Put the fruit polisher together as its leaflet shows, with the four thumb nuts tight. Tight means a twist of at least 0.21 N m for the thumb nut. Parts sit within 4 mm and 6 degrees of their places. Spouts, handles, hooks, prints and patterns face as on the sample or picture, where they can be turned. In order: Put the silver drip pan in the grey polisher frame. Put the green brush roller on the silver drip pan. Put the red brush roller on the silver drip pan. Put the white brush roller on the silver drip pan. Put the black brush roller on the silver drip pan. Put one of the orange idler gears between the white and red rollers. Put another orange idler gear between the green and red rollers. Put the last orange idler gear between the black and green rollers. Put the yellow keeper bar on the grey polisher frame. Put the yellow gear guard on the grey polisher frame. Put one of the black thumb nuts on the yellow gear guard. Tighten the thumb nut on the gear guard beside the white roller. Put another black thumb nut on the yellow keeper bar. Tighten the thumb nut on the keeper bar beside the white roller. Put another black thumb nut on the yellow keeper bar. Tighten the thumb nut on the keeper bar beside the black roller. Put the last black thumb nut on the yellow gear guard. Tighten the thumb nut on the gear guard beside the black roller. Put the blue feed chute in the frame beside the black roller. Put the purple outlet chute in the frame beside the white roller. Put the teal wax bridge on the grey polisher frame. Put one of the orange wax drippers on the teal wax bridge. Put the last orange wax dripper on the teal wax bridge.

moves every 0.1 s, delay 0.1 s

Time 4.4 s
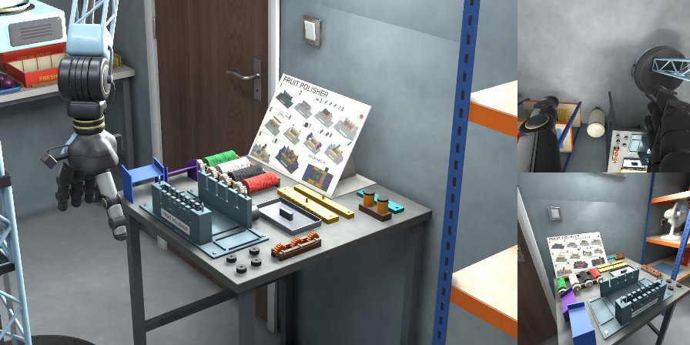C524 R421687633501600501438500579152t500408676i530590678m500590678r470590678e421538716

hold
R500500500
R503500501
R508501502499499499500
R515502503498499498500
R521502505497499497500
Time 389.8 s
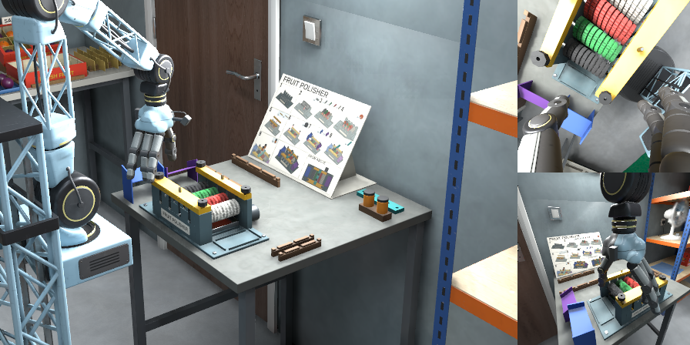C524 R429734808501600501462501408136t500419680i530607670m500578681r470609669e375599730

Rt500492497i500514489r500512491
Ri500511491m500502499r500510492
R500499500500498500500t500501499m500498500
R500496500500494500500t500505500m500494500
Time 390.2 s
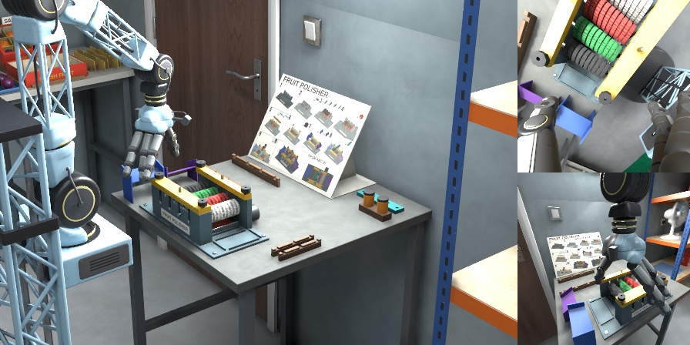C524 R429734808501600501462501408152t500408676i530623658m500590678r470623658e375599730

R500492500500489500500t500509500m500491500
R500487501500481500500t500510500m500490500
R499484503500474500500t500510500m500490500
R498483506500467500500t500509499m500496499
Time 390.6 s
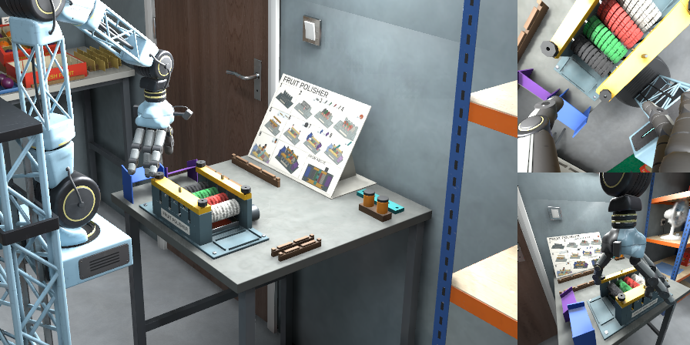C524 R429730809501600501481501402137t500418676i530624657m500579679r470625657e374599728

R496485508500463500500m500497499
R495489511500461500500t500499500m500499500
R494493513500461501500t500502502i500497503m500487502r500497503
R492498516500461501500t500498500i500501500m500497500r500500501
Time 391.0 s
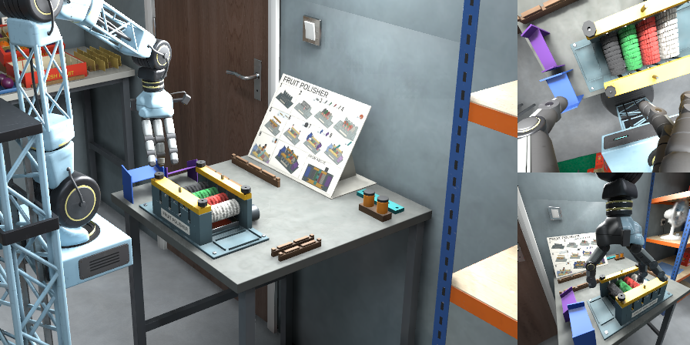C524 R427725812500600501533501406128t500423676i530624657m500574678r470625657e373599726

R491502518500462500500t500503499
R489506521500462500500t500506500i500499500m500494500r500499500
R489509523500461500500t500502499i500500499m500502499r500500499
R489511524500461500500i500502498m500503500r500502498
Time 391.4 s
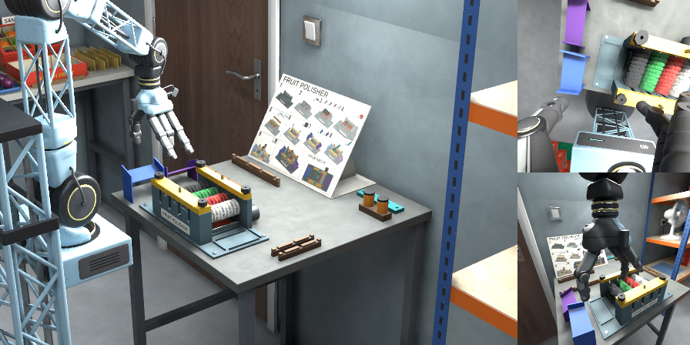C524 R423726820500600500578500437117t500427676i530622659m500567679r470622660e377599730

R488511524501461500500
R488511523501461500500t500499500
R489511522501461500500r500505496
R491511520500462500500
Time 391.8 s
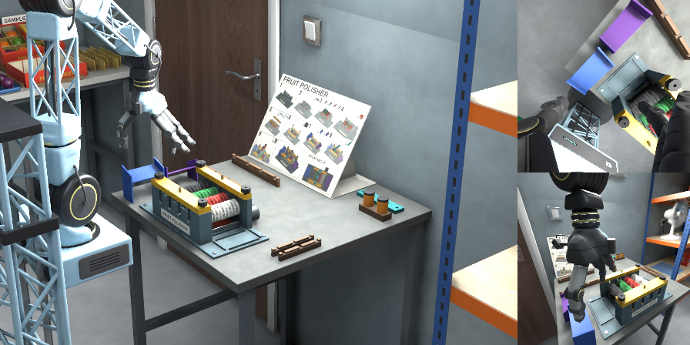C524 R418730830500600500599500488123t500426676i530622659m500572678r470622659e382599738

R492510517500464501500r500502498
R493508513500468501500
R494506511501474500500
R495506510501481500500
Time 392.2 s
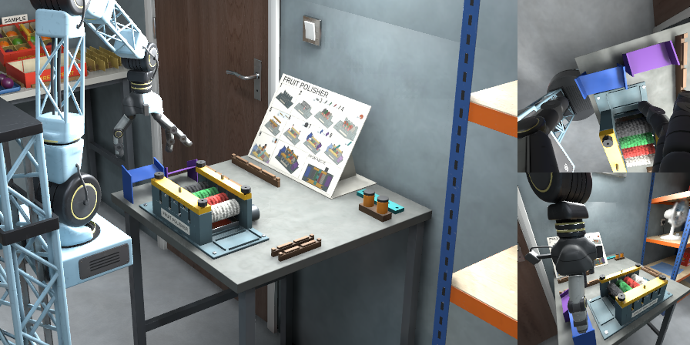C524 R415734836500600499593501536123t500426676i530623659m500572678r470625657e386600745

R496508510501486500500
R496510509500489500500i500503497
R496508507500491500500
R497506505500493500500
